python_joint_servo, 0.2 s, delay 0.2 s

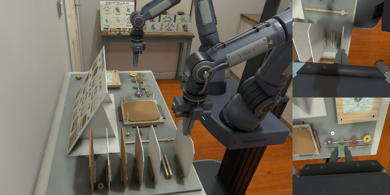R joints -17 21 -25 101 -13 57 1, 443 -276 160, 0 0 -100, -2 -100 0, 20. L joints 10 6 4 113 -23 60 -86, 368 299 182, 0 0 -100, -100 2 0, 1. Torso joints 533. Base. Camera 635 825 656, -20 -82 -53, -98 19 7
right.servo_j([-0.292, 0.371, -0.441, 1.770, -0.227, 0.997, 0.015])
right.gripper.move(0.020)
left.servo_j([0.180, 0.100, 0.068, 1.977, -0.408, 1.055, -1.499])
left.gripper.move(0.001)
torso.move(0.533)
base.move(0.000, 0.000, 0.000)

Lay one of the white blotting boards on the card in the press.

left.servo_j([0.058, 0.032, 0.167, 1.978, -0.392, 1.147, -1.322])
left.gripper.move(0.000)
